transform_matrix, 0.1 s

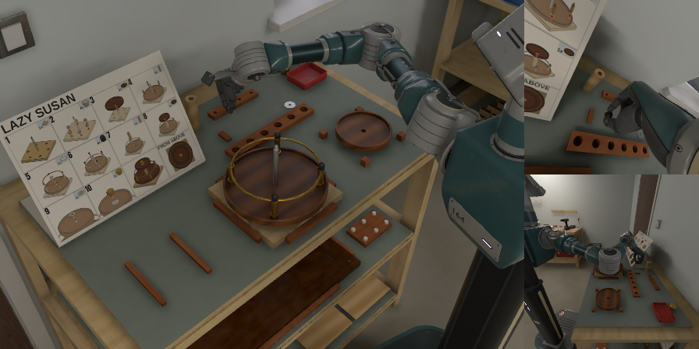R 298 -642 133, 0 -1 -100, 3 -100 1, 2, tips 15 34 125, 15 59 126, 7 44 65, -10 42 58, -22 41 52. Base. Camera 773 457 1066, -33 -63 -70, -89 46 0
matrix: 1.000 0.028 0.000 0.298 0.028 -1.000 -0.012 -0.642 0.000 0.012 -1.000 0.133; gripper: 0.002; thumb: 0.015 0.034 0.125; index: 0.015 0.059 0.126; middle: 0.007 0.044 0.065; ring: -0.010 0.042 0.058; little: -0.022 0.041 0.052
base: 0.000 0.000 0.000

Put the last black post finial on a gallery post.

matrix: 0.982 0.191 0.005 0.310 0.191 -0.981 -0.007 -0.616 0.004 0.008 -1.000 0.140; gripper: 0.000; thumb: 0.016 0.043 0.122; index: 0.017 0.052 0.124
